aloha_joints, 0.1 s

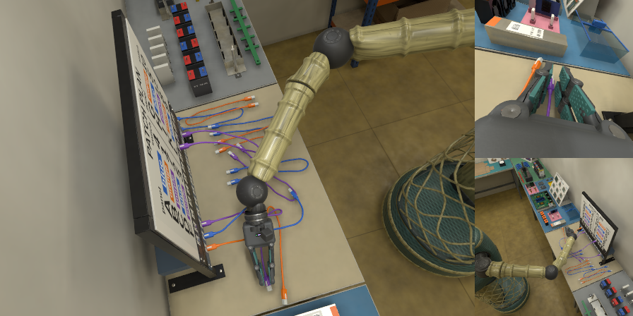R joints 77 37 89 72 -39 -37 109, 960 -69 859, 28 84 -47, 95 -32 0, 15. Torso joints 620. Base. Camera 981 38 1757, -11 -46 -88, -89 43 -12
[1.340, 0.651, 1.556, 1.264, -0.676, -0.644, 1.904, 0.14, 0.620, 0.000, 0.000, 0.000]

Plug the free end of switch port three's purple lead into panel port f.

[1.318, 0.660, 1.581, 1.275, -0.683, -0.625, 1.829, 0.17, 0.619, 0.000, 0.000, 0.000]
